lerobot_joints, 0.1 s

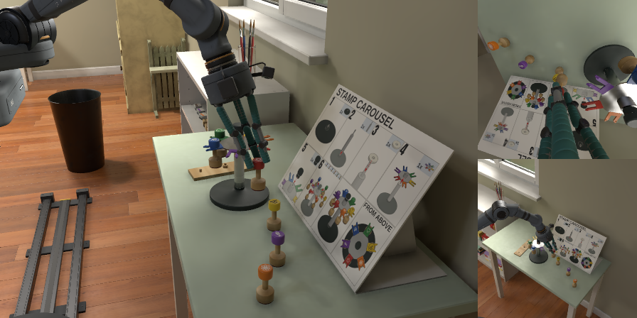R joints -25 59 53 75 -18 35 98, 663 -274 163, 28 -28 -92, -66 64 -40, 26. Torso joints 822. Camera 406 -1123 570, 23 88 -42, 97 -25 -1
{"j1.pos": -24.8, "j2.pos": 59.0, "j3.pos": 52.5, "j4.pos": 74.7, "j5.pos": -17.8, "j6.pos": 34.9, "j7.pos": 98.2, "grip.pos": 20, "t1.pos": 822.0}

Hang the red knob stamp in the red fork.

{"j1.pos": -24.4, "j2.pos": 52.7, "j3.pos": 54.4, "j4.pos": 67.7, "j5.pos": -23.2, "j6.pos": 42.1, "j7.pos": 105.3, "grip.pos": 15, "t1.pos": 822.0}
